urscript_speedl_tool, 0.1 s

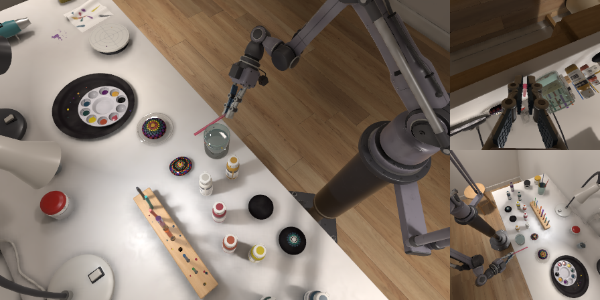R 35 741 506, -37 64 -68, 56 -44 -71, 6. Camera 762, 3 89 45, 100 -3 0

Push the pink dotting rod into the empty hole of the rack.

speedl(in_tool([-0.126, 0.109, -0.094, 0.09, -0.05, 0.72]), a=5)
rq_move(255)
